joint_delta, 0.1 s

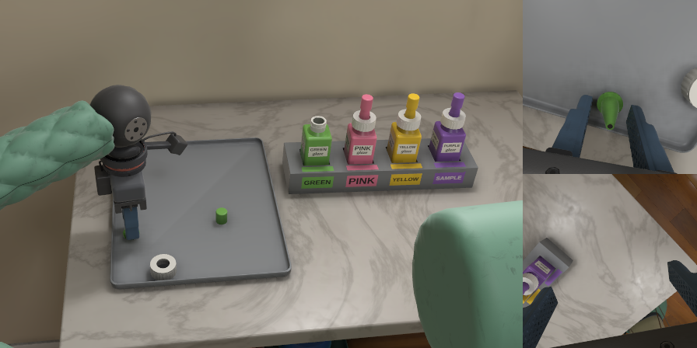R joints 118 46 -96 98 -69 101 -107, 760 -235 282, 0 0 -100, -34 -94 0, 110. L joints 105 87 -99 129 94 -94 -27, 537 471 36, 0 0 -100, -94 -35 0, 36. Torso joints 504. Camera -261 214 829, 77 5 -64, 10 -99 4

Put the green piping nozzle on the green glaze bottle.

L492501497501493509499500
